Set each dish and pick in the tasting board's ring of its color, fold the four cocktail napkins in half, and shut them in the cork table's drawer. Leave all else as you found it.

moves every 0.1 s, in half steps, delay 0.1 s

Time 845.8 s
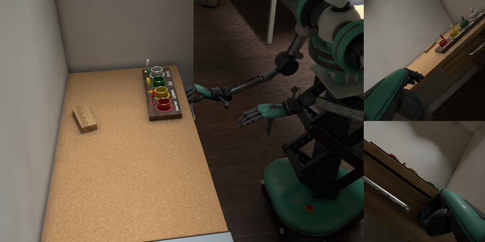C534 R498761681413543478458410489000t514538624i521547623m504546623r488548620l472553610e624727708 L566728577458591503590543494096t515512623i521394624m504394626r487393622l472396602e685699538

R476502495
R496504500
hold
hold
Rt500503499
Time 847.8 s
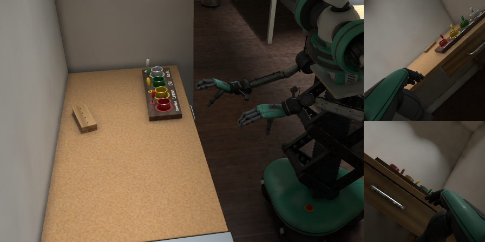C534 R524757687416551479451414487096t515487623i521607624m504606625r488607621l473602603e652729716 L566728577458591503590542494096t515512623i521394624m504394626r487393622l472396602e685699538

R542474519504500482500
R544472519504500482500
R544470521504500482500
R546470521504500482500
R546470521504500482500
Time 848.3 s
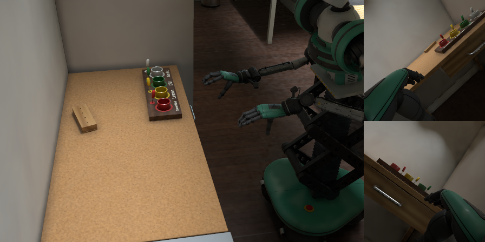C534 R535751692426564481438423484096t515488623i521604625m504606625r488607621l472603603e665724724 L566728577458591503590542494096t515512623i521394624m504394626r487393622l472396602e685699538

R544472521506500483500
R542472519506500485500
R536476516504500486500
R529480511501500488500
R519486508501500492500
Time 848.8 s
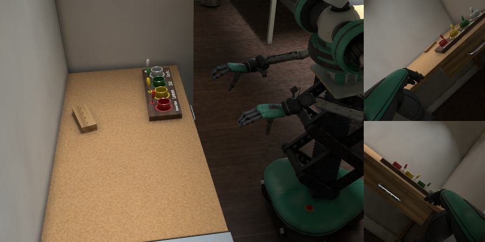C534 R546745696435574484428433482096t515488623i521604625m504606625r488607621l472603603e674717733 L566728577458591503590542494096t515512623i521394624m504394626r487393622l472396602e685699538

R511492505503500494500
R506496503
R502498502
hold
hold
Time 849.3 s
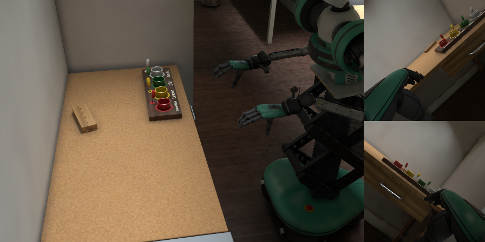C534 R549743697438577485426436481096t515488623i521604625m504606625r488607621l472603603e676715736 L566728577458591503590542494096t515512623i521394624m504394626r487393622l472396602e685699538

hold
hold
hold
hold
hold
